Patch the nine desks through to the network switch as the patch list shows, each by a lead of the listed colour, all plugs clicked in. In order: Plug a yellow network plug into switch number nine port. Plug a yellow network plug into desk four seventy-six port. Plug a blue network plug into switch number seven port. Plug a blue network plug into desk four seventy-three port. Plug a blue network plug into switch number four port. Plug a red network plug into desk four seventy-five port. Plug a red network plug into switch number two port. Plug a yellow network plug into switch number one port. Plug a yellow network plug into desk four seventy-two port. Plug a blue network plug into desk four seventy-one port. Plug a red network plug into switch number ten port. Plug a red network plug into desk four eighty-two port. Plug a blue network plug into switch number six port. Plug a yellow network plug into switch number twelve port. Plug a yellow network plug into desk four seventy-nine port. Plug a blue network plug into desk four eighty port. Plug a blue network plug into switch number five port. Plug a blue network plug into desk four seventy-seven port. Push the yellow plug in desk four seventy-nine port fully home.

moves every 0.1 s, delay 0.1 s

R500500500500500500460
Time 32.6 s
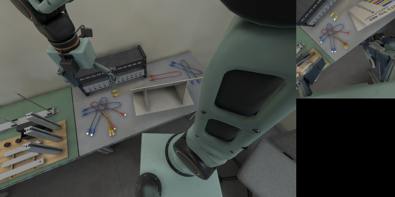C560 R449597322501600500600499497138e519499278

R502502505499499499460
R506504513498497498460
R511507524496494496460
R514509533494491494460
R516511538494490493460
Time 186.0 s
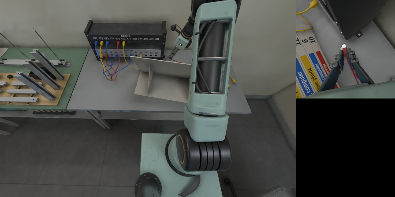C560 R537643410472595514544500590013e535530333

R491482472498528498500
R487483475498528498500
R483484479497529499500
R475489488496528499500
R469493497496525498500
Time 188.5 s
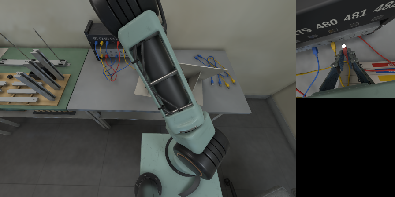C560 R497643407500595532600500498013e490526313

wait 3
R500499501
R500499503
R500500505501501500500
R500500506
R500500506501500500500
R500500505
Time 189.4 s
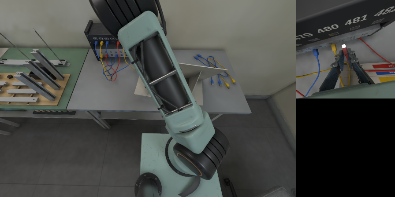C560 R497643409501595533600500497013e490527314

R500500505
R500500505
R500500506
R500499506501500500500
R500499507
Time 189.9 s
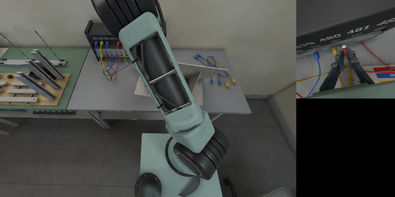C560 R497643412501595533600500497013e490528316

R500499508502500500500
R500499508502500500500
R500499510503500500500
R500498512
R500498513504500500500
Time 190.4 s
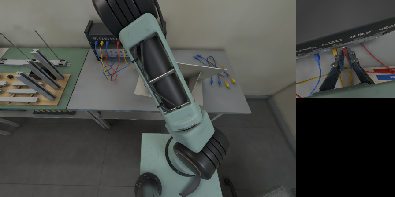C560 R497643414501594533600500498013e490529317

R500498512
R500498513504500500500
R500497515505500500500e498503501
R500497517
R500502501500500500500
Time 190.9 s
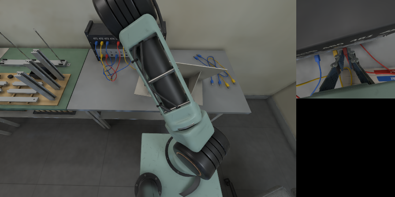C560 R497643415501594533600500498013e489530318

hold
hold
hold
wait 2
R500501500
hold
